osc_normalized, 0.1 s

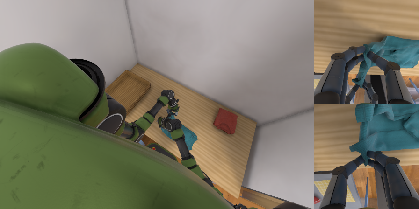R 313 136 133, 8 7 -99, -5 -100 -7, 1, tips 0 -12 146, 12 7 146, -12 5 147. L 445 123 132, -5 1 -100, -5 -100 0, 1, tips 0 8 144, 12 -11 145, -12 -9 147. Base. Camera 86 35 991, 38 25 -89, 55 -84 0

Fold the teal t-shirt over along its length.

[-0.004, -0.075, 0.027, -0.022, 0.005, 0.000, 1.00, 0.000, 0.000, 0.000, 0.000, 0.000, 0.000, 0.000, 0.000, 0.000, -0.011, -0.070, 0.028, 0.000, 0.000, 0.000, 1.00, 0.000, 0.000, 0.000, 0.000, 0.000, 0.000, 0.000, 0.000, 0.000, 0.000, 0.000, 0.000]
